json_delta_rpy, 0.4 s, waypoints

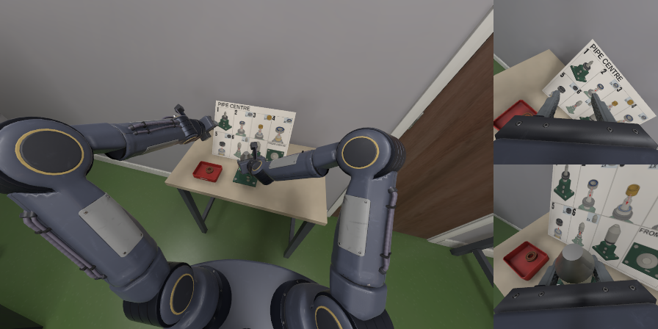R 580 82 123, 74 40 -55, 47 -88 0, 55. L 623 244 260, 83 -5 -56, 29 -81 51, 60. Base. Head 7 48. Camera 49 10 692, 66 8 -75, 12 -99 0

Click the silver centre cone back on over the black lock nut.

{"right": {"position": {"x": -0.4, "y": -0.6, "z": 2.5}, "rotation": {"roll": -0.4, "pitch": 0.7, "yaw": 0.3}, "grip": 0.41}, "left": {"position": {"x": 0.8, "y": 0.1, "z": -0.3}}, "base": {"forward": 0.0, "left": 0.1, "turn_left": 0.0}}
